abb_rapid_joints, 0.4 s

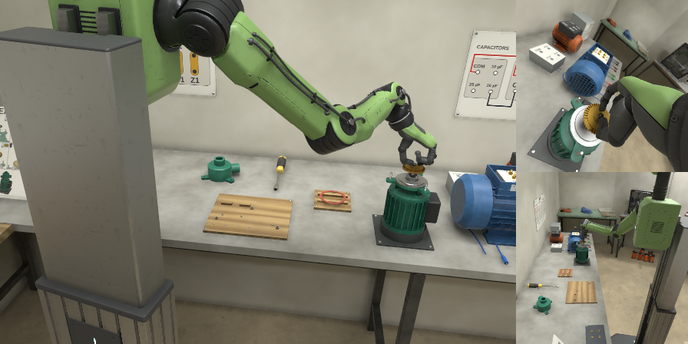R joints 26 37 65 -79 65, 519 -564 213, 0 0 -100, 20 -98 0, 4, tips 14 33 106, 23 59 109, 7 45 74, -10 41 66. Torso joints 923. Base. Camera -686 -543 767, 83 31 -46, 35 -94 2
MoveAbsJ [25.7,37.4,65.1,-79.0,65.2], vmax, fine, tool0;
g_MoveTo 3.9;
Set_thumb [13.8,32.8,106.1];
Set_index [22.6,58.6,108.9];
Set_middle [6.9,44.8,74.0];
Set_ring [-10.0,41.5,65.9];
Set_torso [923.1];
Set_base [0.0,0.0,0.0];

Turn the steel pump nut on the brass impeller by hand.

MoveAbsJ [25.6,37.5,65.2,-79.0,65.2], vmax, fine, tool0;
g_MoveTo 0.0;
Set_thumb [12.1,40.3,105.2];
Set_index [23.0,49.1,106.9];
Set_ring [-10.0,41.5,65.1];
